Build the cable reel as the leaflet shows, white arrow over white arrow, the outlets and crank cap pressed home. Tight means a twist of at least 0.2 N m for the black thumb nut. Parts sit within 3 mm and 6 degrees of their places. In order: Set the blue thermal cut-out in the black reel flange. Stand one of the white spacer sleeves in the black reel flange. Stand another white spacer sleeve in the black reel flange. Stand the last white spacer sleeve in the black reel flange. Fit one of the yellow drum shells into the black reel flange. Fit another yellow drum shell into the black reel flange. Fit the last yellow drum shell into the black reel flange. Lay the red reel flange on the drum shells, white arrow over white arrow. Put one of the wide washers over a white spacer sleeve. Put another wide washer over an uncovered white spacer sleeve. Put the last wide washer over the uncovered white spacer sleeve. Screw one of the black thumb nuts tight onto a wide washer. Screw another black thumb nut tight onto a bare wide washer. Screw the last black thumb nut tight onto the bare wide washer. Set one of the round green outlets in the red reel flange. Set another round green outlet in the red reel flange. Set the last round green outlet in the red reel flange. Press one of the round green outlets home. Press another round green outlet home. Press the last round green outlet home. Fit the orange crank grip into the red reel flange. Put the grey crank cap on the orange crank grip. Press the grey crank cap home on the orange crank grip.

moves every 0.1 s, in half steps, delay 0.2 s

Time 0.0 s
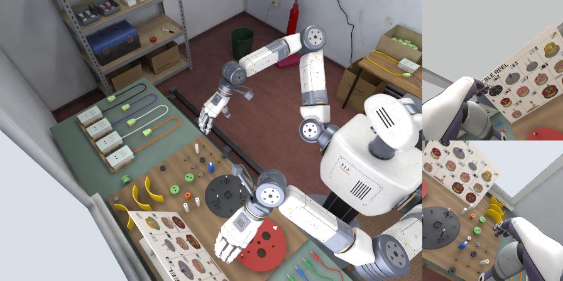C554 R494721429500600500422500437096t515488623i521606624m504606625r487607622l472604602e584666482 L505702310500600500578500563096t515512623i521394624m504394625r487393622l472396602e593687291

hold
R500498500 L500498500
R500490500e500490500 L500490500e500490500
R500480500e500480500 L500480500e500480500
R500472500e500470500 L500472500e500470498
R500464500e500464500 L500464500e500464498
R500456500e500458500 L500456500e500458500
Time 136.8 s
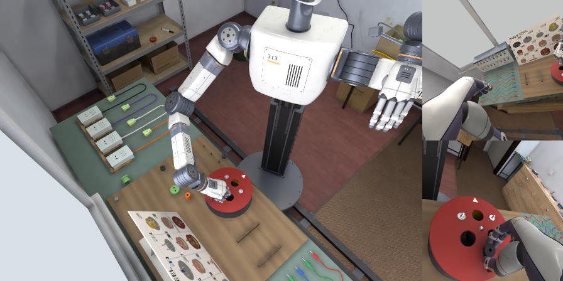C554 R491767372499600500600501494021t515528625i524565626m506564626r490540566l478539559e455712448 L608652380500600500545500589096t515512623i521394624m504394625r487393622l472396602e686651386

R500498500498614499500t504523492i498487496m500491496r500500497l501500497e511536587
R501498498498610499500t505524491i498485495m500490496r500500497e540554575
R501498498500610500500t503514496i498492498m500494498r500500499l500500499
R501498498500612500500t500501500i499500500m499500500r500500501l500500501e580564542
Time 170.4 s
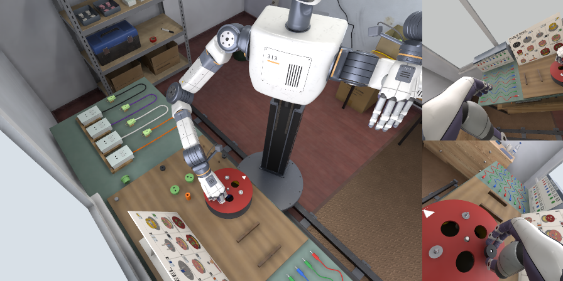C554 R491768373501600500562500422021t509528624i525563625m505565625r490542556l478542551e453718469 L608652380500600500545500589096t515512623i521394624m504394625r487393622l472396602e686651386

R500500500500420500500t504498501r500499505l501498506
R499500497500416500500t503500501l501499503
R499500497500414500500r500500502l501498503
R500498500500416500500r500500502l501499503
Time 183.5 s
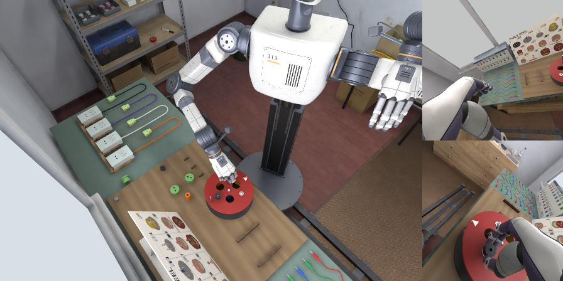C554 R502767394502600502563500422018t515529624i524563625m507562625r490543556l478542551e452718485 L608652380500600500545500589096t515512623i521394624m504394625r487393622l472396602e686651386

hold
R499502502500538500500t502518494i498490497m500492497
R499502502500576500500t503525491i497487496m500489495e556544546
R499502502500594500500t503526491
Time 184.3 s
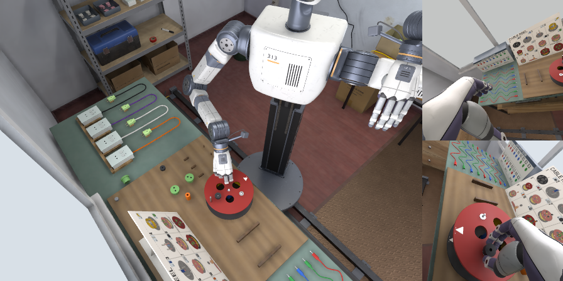C554 R502768394503600500499500400017t516530624i524563625m505561624r490543556l478542551e467729494 L608652380500600500545500589096t515512623i521394624m504394625r487393622l472396602e686651386

R501500498502596501500t502521494i498490497m500492497
R500502500502598501500t501508498i499497499m500498499e603528457
R501502498501590503500t501499500i500502500m500501500e549514441
R499502497502560504500t501497500i500504500m500503500e518508450
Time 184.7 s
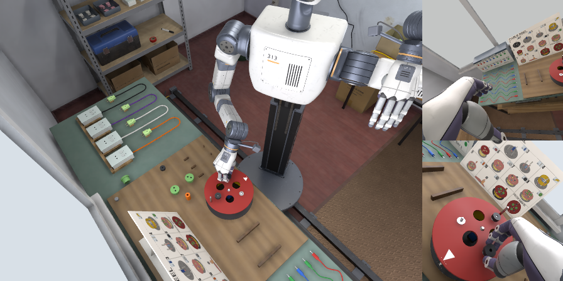C554 R503768394503600499436501424017t515529624i524562625m505560624r490543556l478542551e496740493 L608652380500600500545500589096t515512623i521394624m504394625r487393622l472396602e686651386

R499500497505524503500t501496500i500505500m500505500
R499502497503496502500t501497500i500505500m500507500r500500503l501498503
R500502500502474501500t500497500m501506501r500499504l500499503
R499502502500440500500t500499500r500498507l500499504
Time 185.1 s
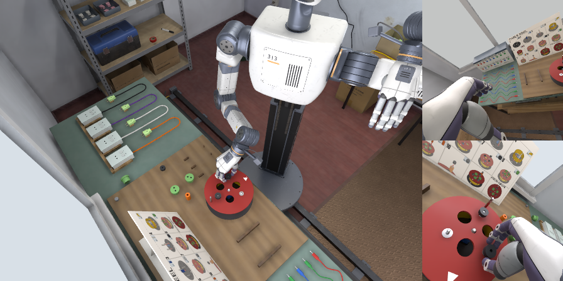C554 R503768394501600500413500450027t515524624i524567625m505565624r490543556l478542551e502742484 L608652380500600500545500589096t515512623i521394624m504394625r487393622l472396602e686651386

R500500500500408500500t500501500r500499504
R498500499500392500500r500500503
R500500500498390499500r500500502l501498503
R500500500499390497500r500500502l501498503
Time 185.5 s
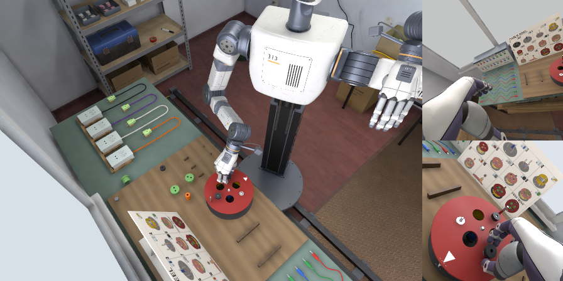C554 R503768394499600501448500415031t515523624i524569625m506570625r490541562l478541556e489739490 L608652380500600500545500589096t515512623i521394624m504394625r487393622l472396602e686651386

R500498500501388498500r500500502l501499503
R500498500501388498500r500500502
R500498500499390497500r500499501
R497500501499392497500
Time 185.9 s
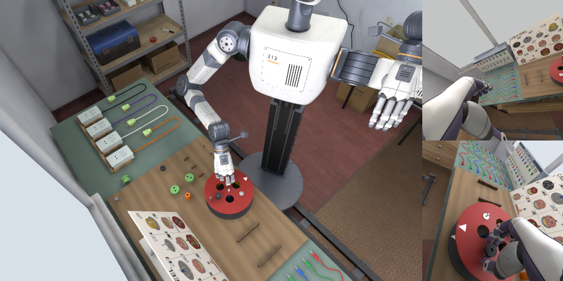C554 R503768394499600501526501403030t516524624i524569625m506570625r490541565l479539559e461725491 L608652380500600500545500589096t515512623i521394624m504394625r487393622l472396602e686651386

R496500500499394497500e460456432
R498498499501392498500
R503498499501390498500
R504498498501388498500
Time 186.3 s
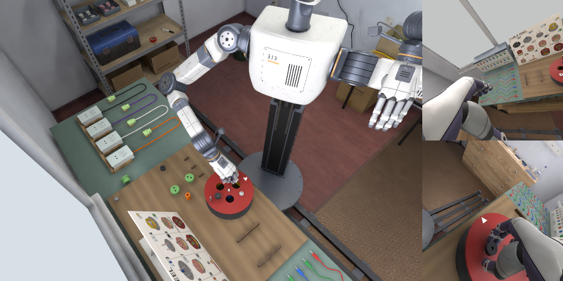C554 R502768394499600500586501449030t516524624i524569625m506570625r490540566l479539559e446711479 L608652380500600500545500589096t515512623i521394624m504394625r487393622l472396602e686651386

R501498498501388498500t499504500i500496500m500495500
R501498498501388498500
R500500500503392499500t500504500i500496500m500495500
R500500500502428501500t500504500i500496500m500500499
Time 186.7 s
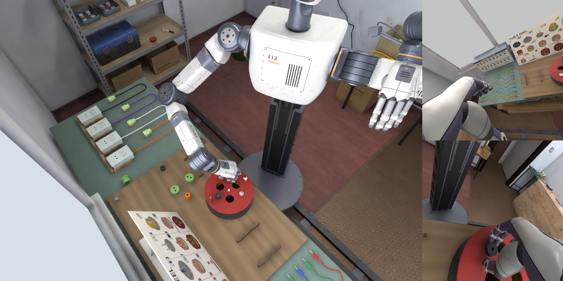C554 R502768394499600499596501527026t515526624i524567625m506567626r490540566l479539559e448709460 L608652380500600500545500589096t515512623i521394624m504394625r487393622l472396602e686651386

Rt500504500i500496500
R499500502500534500500t500501500i499500500
R499500502500584500500t501508498i499495499m500494499r500500499l500500499
R499500502500610500500t502519494i498490497m500489497r500500497l500500498
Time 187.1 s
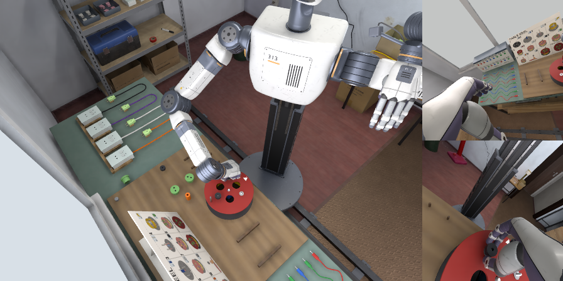C554 R503768394500600499578501563022t515529625i524565626m506566625r490540566l479539559e452708447 L608652380500600500545500589096t515512623i521394624m504394625r487393622l472396602e686651386

R500500500500614500500t504527489i498486495m500485494l501500497
R498500499500616500500r500500497
R499498497498616499500t503526490i498487496m499485494r500500497l501501497
R501498498498612499500r500500497e507518593
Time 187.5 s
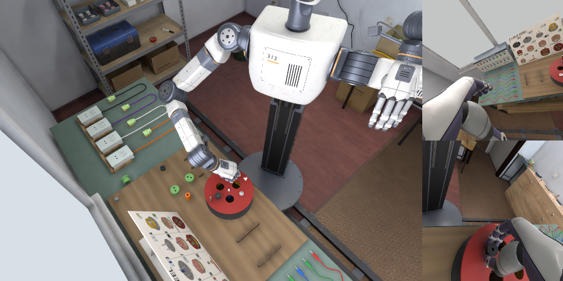C554 R502768394499600501600501490017t515532624i524563625m507565625r490540563l479539557e447710464 L608652380500600500545500589096t515512623i521394624m504394625r487393622l472396602e686651386

R499498497498606499500t502523491i498488496m499486495r500500497l500500498e530536583
R499498497498606499500t502520493i498490497m500489496r500500497l500500498
R499498497499608502500t501518494i498491497m500490496l500500498
R499498497499610502500t502520493m499489496r500501498l500501498e600578547
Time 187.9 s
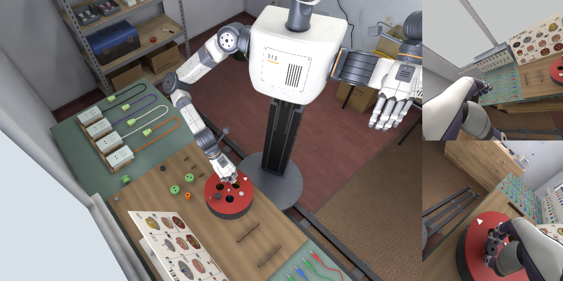C554 R502768394500600501562501422018t515531624i524563625m506564625r490540560l479539554e449714483 L608652380500600500545500589096t515512623i521394624m504394625r487393622l472396602e686651386

R499498497499614502500t502523491i498489496m499488495
R499498497499616502500t503526490i498489496m499487495l500501499
R499498497501616503500
R501498498502616501500t501513497i499495499m500494498e653554465
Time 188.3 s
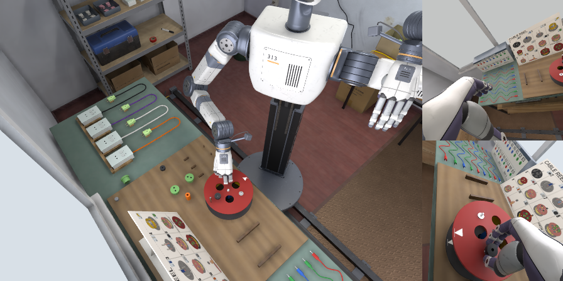C554 R502768394501600500487500401018t515531624i524563625m506564625r491541557l479540552e468729493 L608652380500600500545500589096t515512623i521394624m504394625r487393622l472396602e686651386

R503500499502616501500t500499500i500501500m501500500e620536442
R504498498502586501500t500497500i500502500m500502500e573518442
R504498498502544501500t501496500i500504500m500504500
R503500499502484501500t501494500i500505500m500504499r500500502l500499502
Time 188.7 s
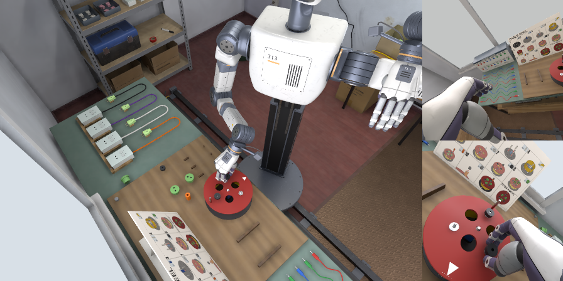C554 R502768394501600499419500442021t514529624i524564625m506566626r491541557l479541551e497741488 L608652380500600500545500589096t515512623i521394624m504394625r487393622l472396602e686651386

R500502500502428501500t500496500m500504499r500499504l500499504e429484540
R499500502500396500500m500501500l500499503
R499500502500386500500r500500505l500499505
R500500500500384500500
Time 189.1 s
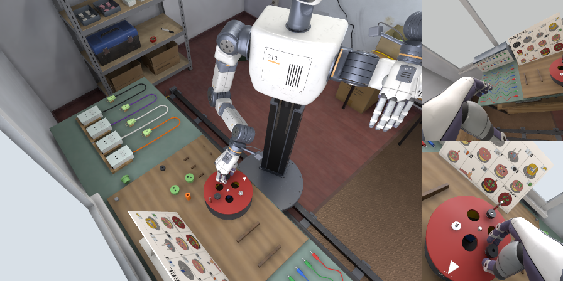C554 R502768394500600500433500425031t515524624i524569625m506571625r491540560l478540554e495740488 L608652380500600500545500589096t515512623i521394624m504394625r487393622l472396602e686651387

R503500499501384498500r499501503l501500503e348420496
R502500501501384498500r499500502l501500502
R499500502501388498500
R497500501499390497500r500500501
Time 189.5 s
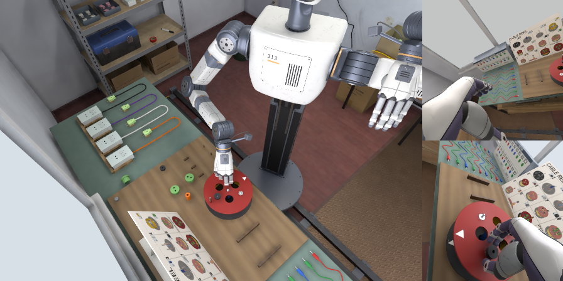C554 R503768394499600501510501401031t515524624i524569625m506570625r490540565l479539559e466728492 L608652380500600500545500589096t515512623i521394624m504394625r487393622l472396602e686651387

R498500499499394497500e439442435
R498500499501394498500
R500498500501390498500
R499498497501384498500
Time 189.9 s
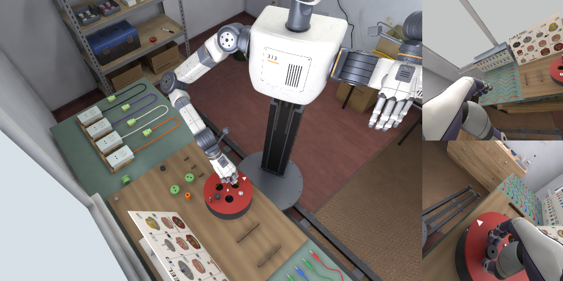C554 R502768394499600500577501437031t515524624i524569625m506570625r490540566l479539560e447712481 L608652380500600500545500589096t515512623i521394624m504394625r487393622l472396602e686651386

R501498498502384497500
R503498499502382497500t500505500i500495500m500495500
R503498499501382498500
R501498498500400500500t500499500i500495500m500495500
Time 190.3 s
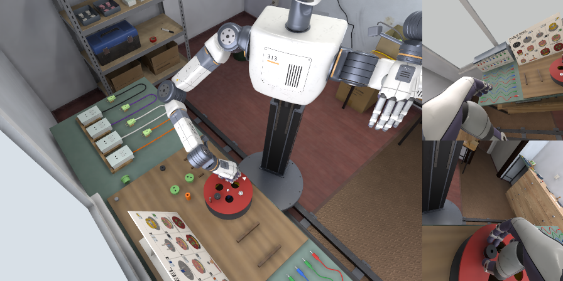C554 R502768394499600500599501513031t515524624i524569625m506570625r490540566l479539560e446709463 L608652380500600500545500589096t515512623i521394624m504394625r487393622l472396602e686651386

R501498498503442499500t500499500i500495500m500495500
R502498501503478499500i500495500m500495500
Ri499500500m500495500
Ri500501500m500495500
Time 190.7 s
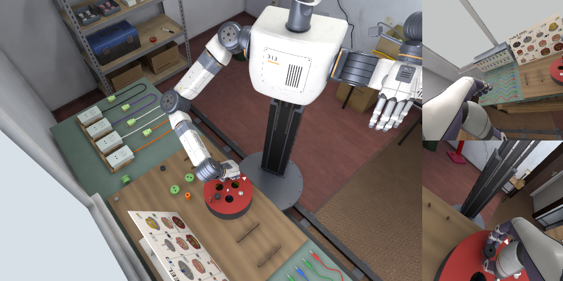C554 R502768394500600500576500565023t515524625i524563626m506563626r490540566l479539560e452708447 L608652380500600500545500589096t515512623i521394624m504394625r487393622l472396602e686651386

Rt500502500i500499500m500499500
Rt501511498i500494499m500496498r500500499l500500499
Rt500508498i499496499m500497498
R500500500500502500500t500500499i500501500m500499500r500500501l501500500
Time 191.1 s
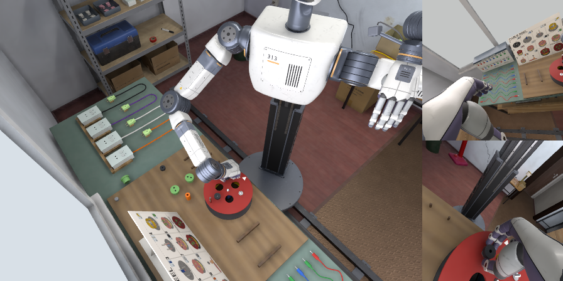C554 R503768394500600500576500565022t515524625i524562626m506560626r490540566l479539560e452708446 L608652380500600500545500589096t515512623i521394624m504394625r487393622l472396602e686651386

R500500500500504500500t500496500i500504500m500502500r500500501l500500501
R500500500500504500500t500495500i500505500m500504500
R498500499499504502500t500494500i500506500m500505500
R498500499500506500500t500498500i500505500m500507500
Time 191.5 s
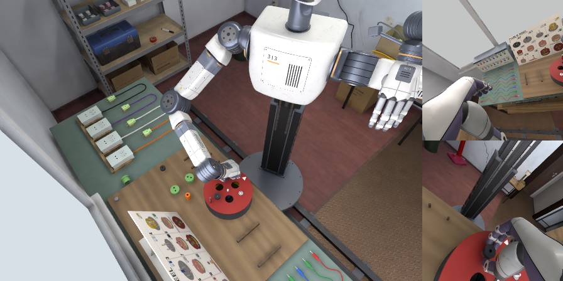C554 R503768394500600500577500564025t515523624i524564626m506561626r490540566l479539560e452708446 L608652380500600500545500589096t515512623i521394624m504394625r487393622l472396602e686651386

R497500501500504500500t500508500i500494500m500494500
R497500501500498500500t500507500i500494499m500494499
R500500500500492500500t500507500i500493499m500493499
R501500498500492500500t500505500i500495500m500499499
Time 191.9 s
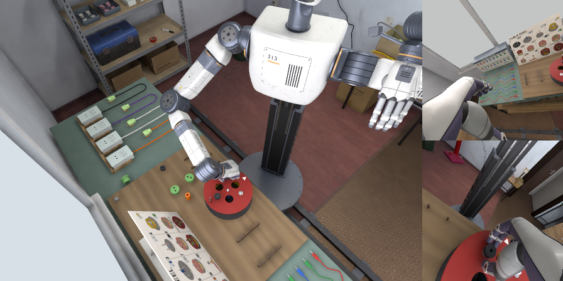C554 R502768394500600500578500562025t515524624i524565626m507563626r490540566l478539560e451708447 L608652380500600500545500589096t515512623i521394624m504394625r487393622l472396602e686651386

R498500499500512500500t501508498i499497499m500495498l501500499
R498500499500558500500t501518494i498493497m499490495r500500497l501500497
R500502500500596500500t502522493i498490496m499487494
R500500500500612500500t501519494i498491497m499489495r500500497l501500497
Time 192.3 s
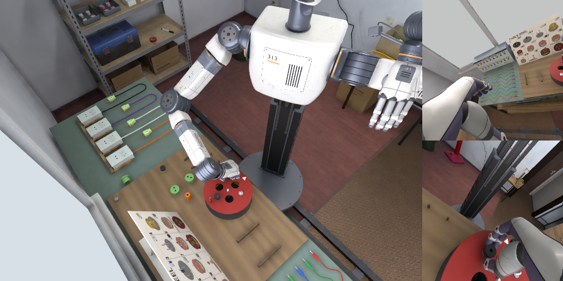C554 R502768394500600500582500558020t515527624i524562625m507562626r490540566l479539559e451708447 L608652380500600500545500589096t515512623i521394624m504394625r487393622l472396602e686651386

R500500500498614499500t502520494i498491497m499489495r500500497l501500497
R500500500498614499500t502523493i498490497m499487495
R502500501500612500500t503525491i498488496m500486494r500500497l500500498
R503498499500608500500t503526491r500500497l500500498e527536591
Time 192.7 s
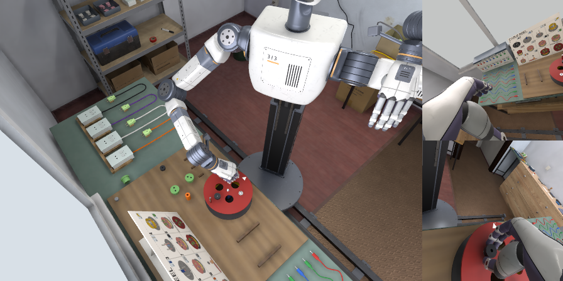C554 R502768394500600500598500481019t515528624i523562625m506561625r490540561l479539555e446710466 L608652380500600500545500589096t515512623i521394624m504394625r487393622l472396602e686651386

R502500501500610500500l500501498e562564592
R502500501499612502500t503527490r500501498l500501498
R503500502499614502500e600576562
R502500501499614502500
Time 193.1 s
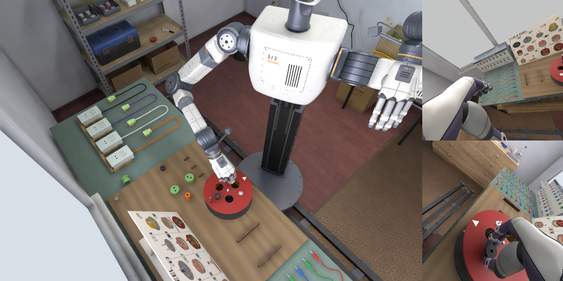C554 R502768394501600501554501416018t514528624i523561625m507561626r490540558l479540553e451717485 L608652380500600500545500589096t515512623i521394624m504394625r487393622l472396602e686651386

R502500501499616502500m498485493r499501499l500501499
R503500499501616503500
R503498499502618501500t503517495i499493498m499490496r500501499
R502500501502616501500t501504499i500498499m501498499r501500500l500499500e629540450
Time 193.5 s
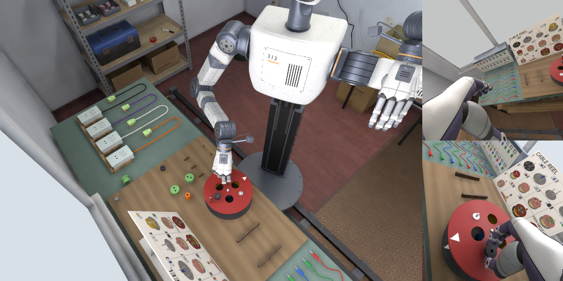C554 R502768394501600500475500403018t514528624i523561625m506561626r490541557l478541552e475733495 L608652380500600500545500589096t515512623i521394624m504394625r487393622l472396602e686651387

R503500499502602501500t500498500i500501500m501502500r501499501l500499501e594522439
R503498499502560501500t500496500i500503500m501503500r500499501
R503498499502510501500t501494500i500506500m501508500r500500501
R502502501502450501500t501496500i500507500m501507499r500500504l501499502
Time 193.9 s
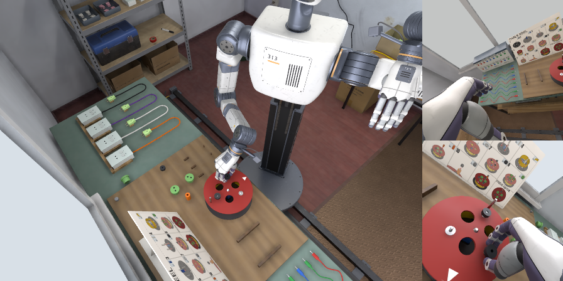C554 R502768393501600499415500447022t513526624i524562625m506564626r491541557l478540552e502742487 L608652380500600500545500589096t515512623i521394624m504394625r487393622l472396602e686651386

R501502503502408501500t501499500m500504499r500499504l501499505
R499500502502388501500r500498503
R500500500500384500500t501501500m499499500r499500502
R501500498500382500500r499500502l500500502
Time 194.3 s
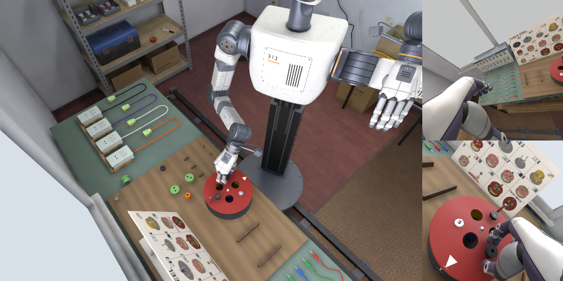C554 R502768394500600500443500418033t514523624i524569625m507571625r491540561l479539556e494740490 L608652380500600500545500589096t515512623i521394624m504394625r487393622l472396602e686651387

R502500501501384498500r500500502
R499498502501384498500r500500502l500500502
R497498501499386497500r500500502
R498500499499388497500e427436436
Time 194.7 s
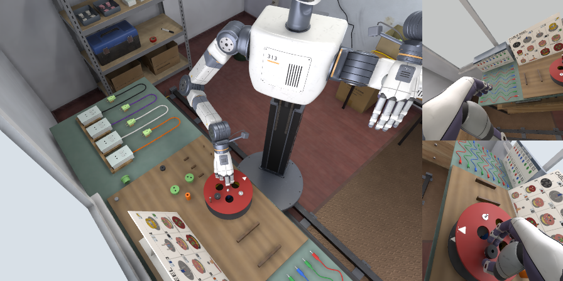C554 R502768394499600501523501403032t515523624i524570625m506570625r490539564l479539558e464727492 L608652380500600500545500589096t515512623i521394624m504394625r487393622l472396602e686651387

R498500499501388498500r500501501
R501498498501388498500r500501501
R501498498501386498500
R501498498501382498500
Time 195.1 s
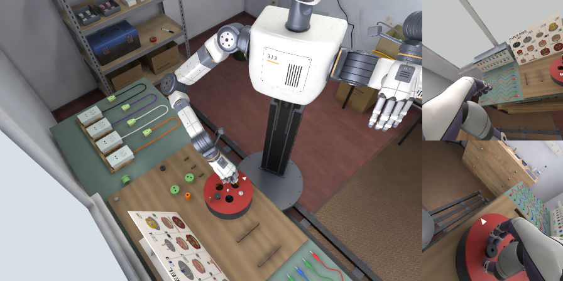C554 R502768394498600500586502449032t515523624i524570625m506570625r490540566l479539559e448713479 L608652380500600500545500589096t515512623i521394624m504394625r487393622l472396602e686651386

R501498498501382498500t500504500i500496500m500495500
R501498498501384498500
R502500501501394498500i500496500m500495500
R502498501503430499500t500503500i500496500m500495500
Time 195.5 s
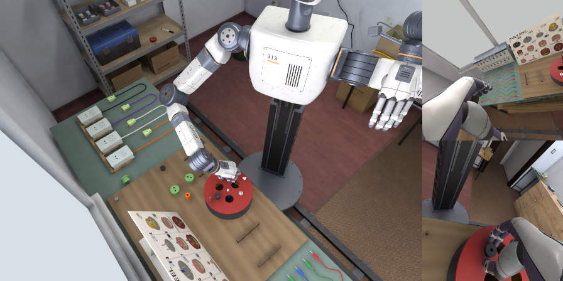C554 R502768394499600499596501529027t515525624i524568625m506567625r490540566l479539559e448710459 L608652380500600500545500589096t515512623i521394624m504394625r487393622l472396602e686651386

R500498500502470501500i500496500m500495500
Rt500498500i500496500m500499500
Rt500505499i500498499m500497498
Rt501517496i499493498m500492496r500500497l500500498
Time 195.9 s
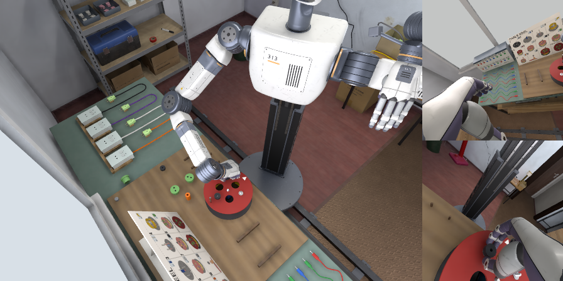C554 R502768394500600500575500566022t515527624i524564626m506563626r490540566l479539559e453709447 L608652380500600500545500589096t515512623i521394624m504394625r487393622l472396602e686651386

Rt502526491i498488496m500487494l501500497
R500500500500510500500t502526491i498487496m499486494r500500497
R500500500500550500500t502526490i498486495m499485493r500500497l501501497
R500500500500592500500r500500497
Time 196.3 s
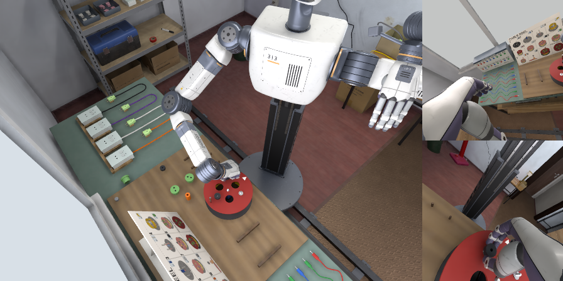C554 R502768394499600500576501565018t516530624i524563625m507563625r490540563l479539557e453709447 L608652380500600500545500589096t515512623i521394624m504394625r487393622l472396602e686651386

R500500500500610500500m500486494r500500497l500500498
R502500501498614499500r500500497l500500498
R502500501498616499500
R502500501500614500500r500501498l500501498
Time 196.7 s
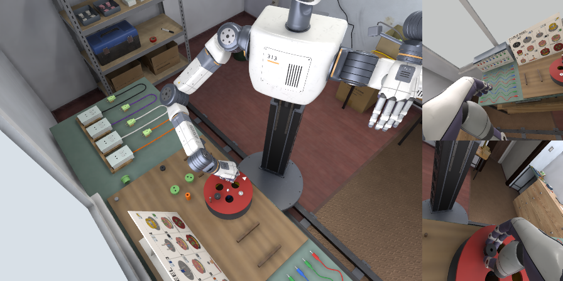C554 R502768394499600501600501507017t514530624i525562625m506562625r490540560l479540554e449711460 L608652380500600500545500589096t515512623i521394624m504394625r487393622l472396602e686651386

R503500499500610500500e514522590
R503500499498610499500e542544586
R502500501497612501500t505526490i497488496r499501499l500501499
R503500499499614502500e592572561
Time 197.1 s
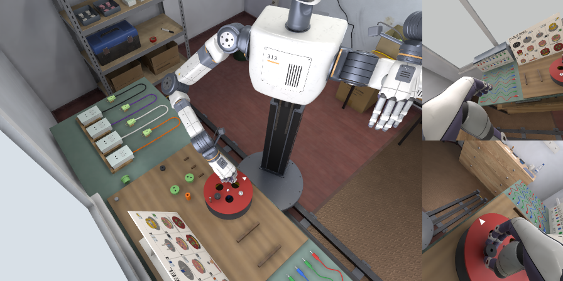C554 R502768394500600501573501432017t513529624i525561625m506562625r490541558l479541552e448714480 L608652380500600500545500589096t515512623i521394624m504394625r487393622l472396602e686651387

R503500499500614500500
R503498499500614500500t507527490r500501499
R503500499501616503500
R503500499501616503500t505520494i498491497m499489496
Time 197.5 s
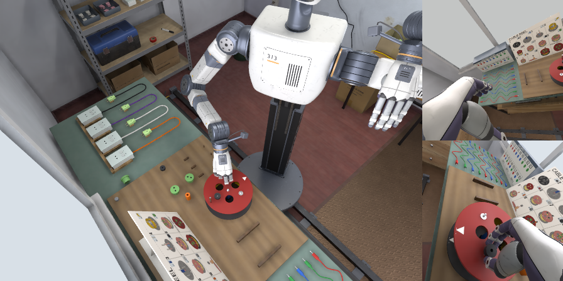C554 R502768394501600500500500400017t513529624i524561625m506562625r490542557l478542551e466727493 L608652380500600500545500589096t515512623i521394624m504394625r487393622l472396602e686651387

R503500499502616501500t501507498i499497499m500496499e641546455
R503498499502608501500t499499500i500501500m500501500r500499500e605528439
R502498497501572503500t499497500i500503500m500503500
R501500498501522503500t500496500i500505500m500505500
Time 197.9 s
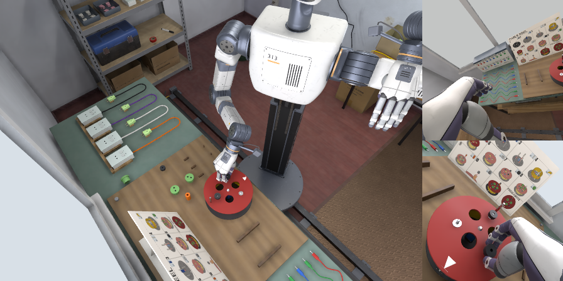C554 R502768394501600500426501433019t514528624i524562625m506563626r490542556l478542551e496740491 L608652380500600500545500589096t515512623i521394624m504394625r487393622l472396602e686651386

R502500501502460501500t501495500i500506500m500507499r500498503l500499504
R501500503502412501500t501497500m500505499r500499506l500499503
R499500502502390501500t501500500i499503500m500502500r500500505l501498506
R500500500500386500500r500500503l501499504
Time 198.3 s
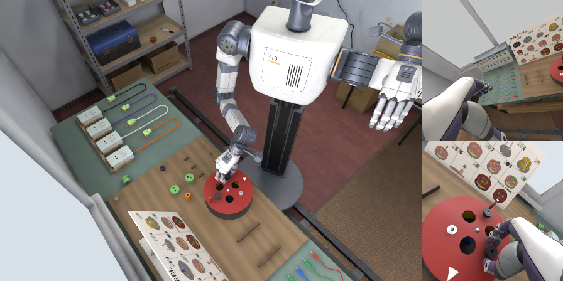C554 R502768394500600500425500433030t514523624i524568625m506569625r490540558l478541553e501742487 L608652380500600500545500589096t515512623i521394624m504394625r487393622l472396602e686651386

R501500498501384498500r500500502l501499504
R503500499501384498500r500500502l500500502
R500500500501384498500r500500502
R499500502499386497500r500500502l500500501
